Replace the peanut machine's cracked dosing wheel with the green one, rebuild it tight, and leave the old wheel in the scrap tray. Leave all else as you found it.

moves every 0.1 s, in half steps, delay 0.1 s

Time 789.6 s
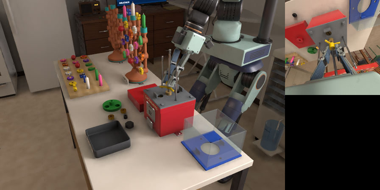C531 R523594442460590482541500409021e589477512

R500424500
R500418500
R500414502
R500412502
R500416502
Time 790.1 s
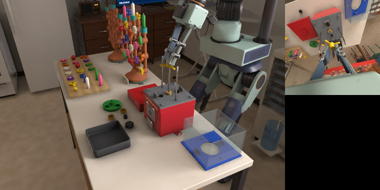C531 R523572442460590482541500409021e592472523

R500426502
R498434502
R490452501
R478466501
R464488500
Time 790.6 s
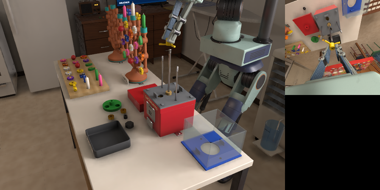C531 R521556442460590482541500409021e593471528

R450504500
R438522503
R430538502
R426556503
R426570503
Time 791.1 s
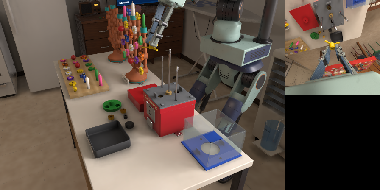C531 R504564443460590482541500409021e585474520

R428576502
R428582502
R428588502
R430588502
R430586502
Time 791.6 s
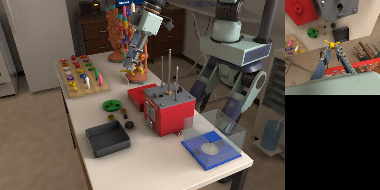C531 R484586444460590482541500409021e571484509

R428586502
R426588501
R428586500
R430586502
R430584502
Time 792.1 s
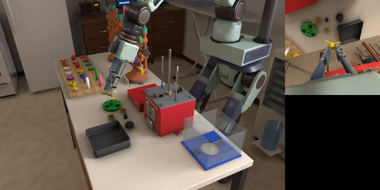C531 R465610445461590482541500409021e552501502

R436584501
R446580500
R460572501
R474566501
R488550499
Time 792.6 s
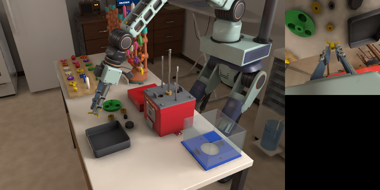C531 R451631445461590482541500409021e540519499

R496538498
R500524498
R500514500
R500504500
hold
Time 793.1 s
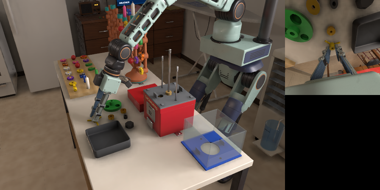C531 R451637445460590482541500409020e538523498

R502504500
hold
R502504500500500500517
R500502500
R500500500
hold
R500496500
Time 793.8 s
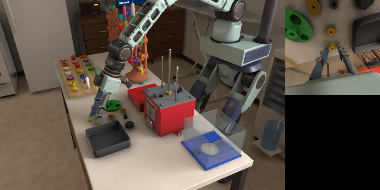C531 R451637445460590482541500409038e538523498

R500490500
R500480500
R500462500
R502446500500500500504
R512430501
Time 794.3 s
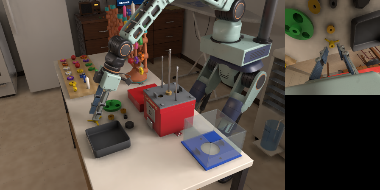C531 R451631445460590482541500409038e540518499

R524418501502500498500
R542412501502500496500
R559414501501500494500
R573418502503500494500
R581420501505500493500
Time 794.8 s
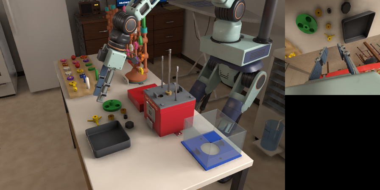C531 R462608446462591482541499409042e552500504

R583424502503500494500
R583426502503500492500
R585424502505500491500
R585424502505500491500
R585424502503500492500
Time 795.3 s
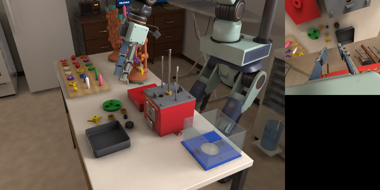C531 R484587446468594485541500409042e568484511

R581426503503500492500
R585424500505500493500
R585428502505500493500
R583432502503502492500
R581442503503502492500
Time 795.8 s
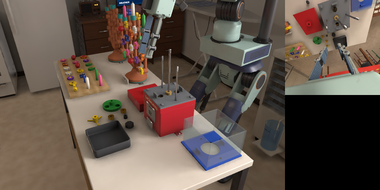C531 R507566446473596488541500409042e583475520

R583464500505500491500
R583486500505500491500
R575514501503500494500
R564538501501500494500
R546566499502500496500
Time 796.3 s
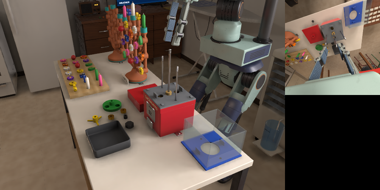C531 R529562447479597491541500409042e590472525

R530588499502500496500
R514600500
R504602500
R500596498
R500588500
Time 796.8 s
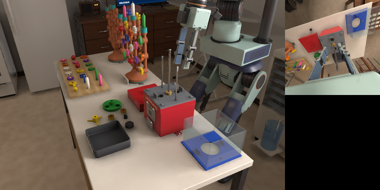C531 R534587447481598492541500409042e586475517

R500562500
R500538500
R500516500
R500504500
hold
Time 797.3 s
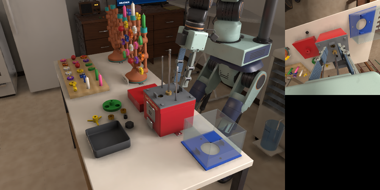C531 R534600447481598491541500409042e584477513

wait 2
R500506500
R502514500
R502522500
R500524500
R500520500
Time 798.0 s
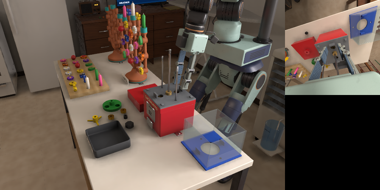C531 R535603447481598491541500409042e583479511

R500514500
R500508500
hold
R500502502
R500502502500498500469
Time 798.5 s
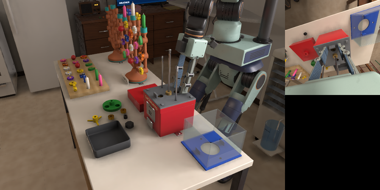C531 R535606447481598491541500409042e582479510

R500500500
hold
hold
hold
hold
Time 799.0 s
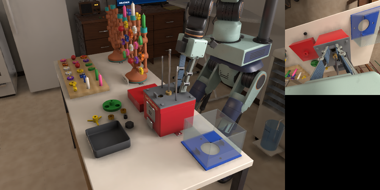C531 R535606447481598491542500409023e582479510

hold
hold
R500492500
R500480500
R500460500
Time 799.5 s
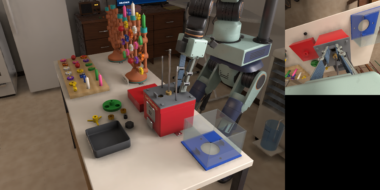C531 R535605447481598491542500409023e583479511

R500444500
R500430500
R500418500
R500412502
R500408500
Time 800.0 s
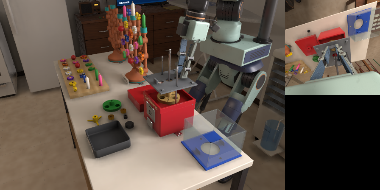C531 R535587447481598491542500409023e587474520

R500406500
R500408502
R500414502
R500424498
R497440488
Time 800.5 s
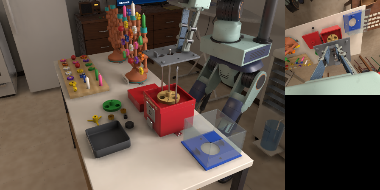C531 R535562447481598491542500409023e591471527

R495456476
R491472459
R490486445
R486500431
R485510423
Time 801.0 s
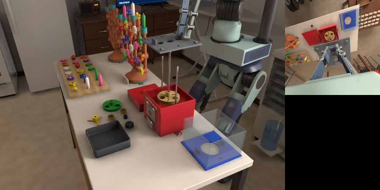C531 R532553437482598492541500409023e587475517

R485524421
R483536421
R483558423
R485574427
R486588433
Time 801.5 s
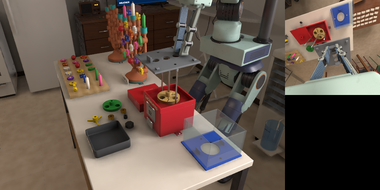C531 R528564416482598492541500409023e579487498

R487594443
R488598451
R491604457
R492606465
R495608472
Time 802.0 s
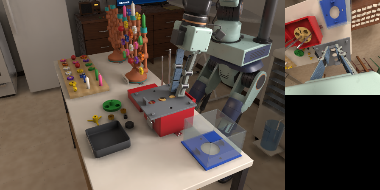C531 R525591402481598492541500409023e574503484

R495608478
R496610486
R497604494
R500596498
R500586500
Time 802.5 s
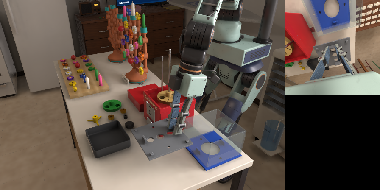C531 R524620398481598492542500409023e571516476

R500576500
R500554500
R500536500
R500522500
R500512500
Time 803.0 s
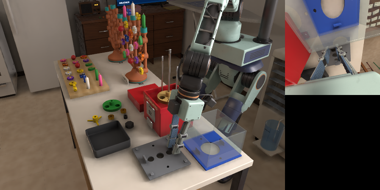C531 R524637398481598491542500409023e570524473

R500506500
hold
hold
R500500502502500498519
hold
